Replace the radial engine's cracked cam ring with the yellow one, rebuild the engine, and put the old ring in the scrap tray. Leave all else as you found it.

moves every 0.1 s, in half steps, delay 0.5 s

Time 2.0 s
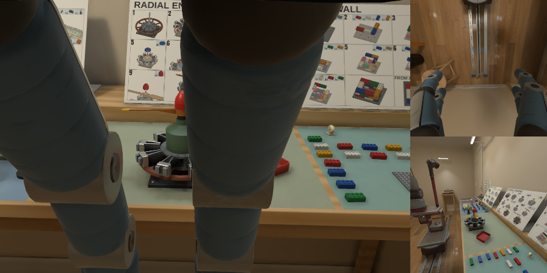C524 R496524254500600500501501600126t518426647i518574647m482574647r482426647e412419255

hold
B502500504
B509500513
B518500526
B527500539
B534499550
B541497559
B547495567
B551492573
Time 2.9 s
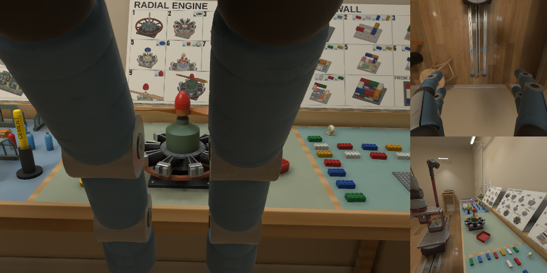C524 R498523259500600500498500600126t518426647i518574647m482574647r482426647e413419257

B552489576
B552486576
B549483575
B546482571
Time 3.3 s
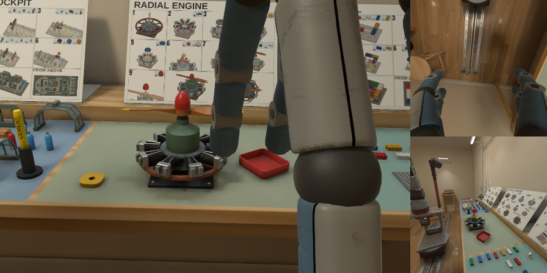C524 R512524288500600499482501598126t518426647i518574647m482574647r482426647e426419271

B540482565
B534482556
B526484545
B519487534
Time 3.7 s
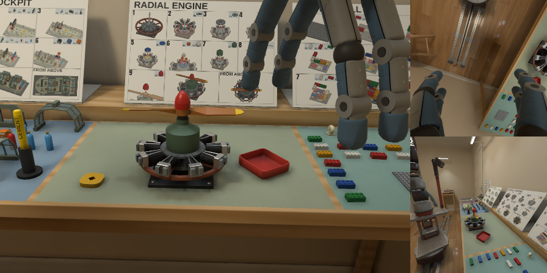C524 R523524328500600499461501592126t518426647i518574647m482574647r482426647e443419293

B512492522
hold
hold
hold
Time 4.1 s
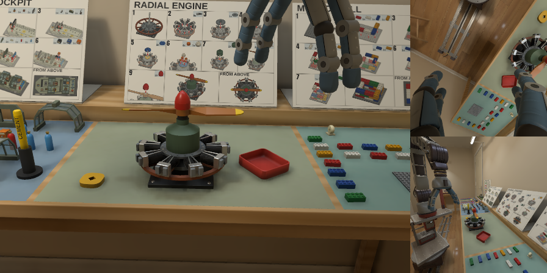C524 R525524359500600499444501583126t518426647i518574647m482574647r482426647e454419311

hold
hold
R496502502500508500500t500502500i500499500m500499500r500501500
R494502506502516500500t500505500i500495500m500495500r500505500
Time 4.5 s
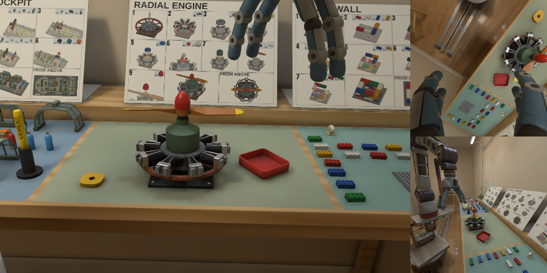C524 R524524367500600499440501580126t518426647i518574647m482574647r482426647e457419317

R489504513502528500500t500508500i500492500m500492500r500508500
R485504517500540500500t500510500i500490500m500490500r500510500
R482506521500550500500t500510500i500490500m500490500r500510500
R478508524500556500500t500508500i500490500m500490500r500510500
R476508526500558502500t500506500i500489500m500489500r500511500
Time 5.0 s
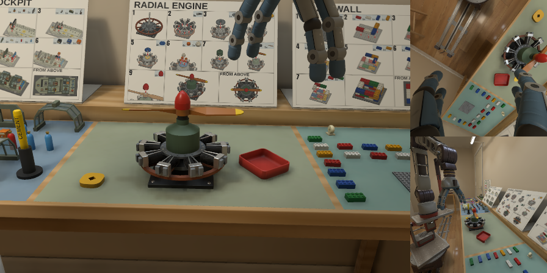C524 R524524367500600499442500581126t518427647i518573647m482573647r482427647e456419317

R478508526500558502500t500505500i500489500m500489500r500511500
R480508526500558500500t500505500i500489500m500489500r500511500
R478508526500558500500t500507500i500489500m500489500r500511500
R478508526500558500500t500508500i500489500m500489500r500511500
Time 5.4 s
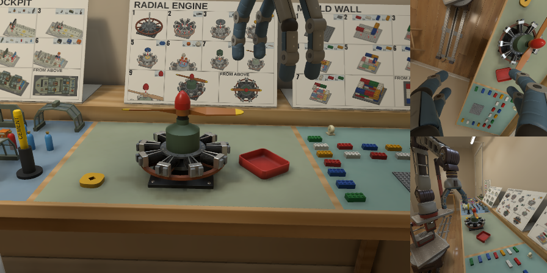C524 R521525371500600500467500594107t518438647i518562647m482562647r482438647e456419318

R478508526500558500500t500508500i500489500m500489500r500511500
R478508526502558502500t500508500i500489500m500489500r500511500
R478508526502558502500t500508500i500490500m500490500r500510500
R478508524500558500500t500509500i500495500m500495500r500505500
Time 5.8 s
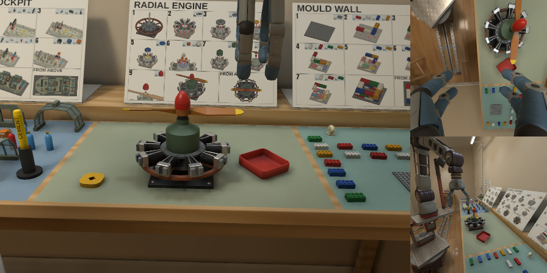C524 R516526376500600500510500600087t518446647i518549647m482549647r482451647e455420320

R478508526500558500500t500509500i500496500m500496500r500504500
R478508526500560500500t500505500
R478508526500560500500t500506500
R478508526500558500500t500503499i500496499m500496499r500504499
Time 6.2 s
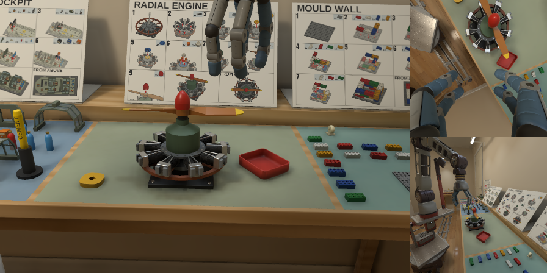C524 R512528382500600500551500586064t518456647i518536647m482536647r482464647e455420322

R478508526502558502500t500507498i500490497m500490497r500510497
R478508524502558502500t500502500i500501500m500501500r500499500
R478508524500558500500i500503501m500503501r500497501
R478508526500558500500i500505501m500505501r500495501
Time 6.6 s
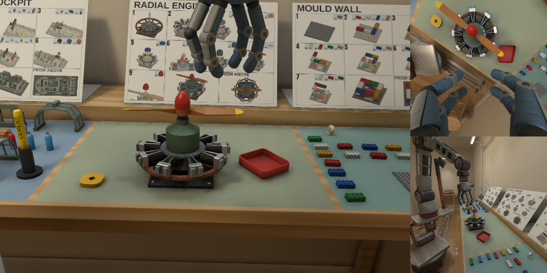C524 R507530387500600500583500556048t518466647i518530647m482530647r482470647e454420325

R478506526500560500500
R478508526500560500500
R478508526500558500500
R478508526500558502500
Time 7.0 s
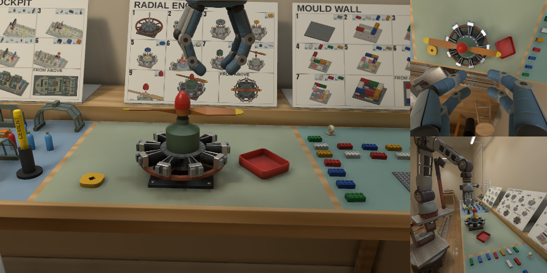C524 R502532393500600500599500515036t518472646i518524645m482524645r482476645e454421327

R478508526500558502500
R478508526500558500500
R478506524500558500500
R480508522500552500500
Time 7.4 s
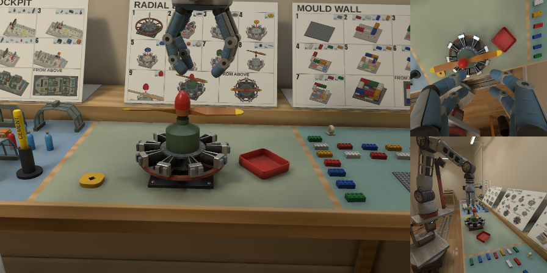C524 R497533398500600500596500471042t518471647i518529647m482529647r482471647e453422331

R483506519500544500500
R489504515502532500500
R493502509502520500500
R496502502500510500500
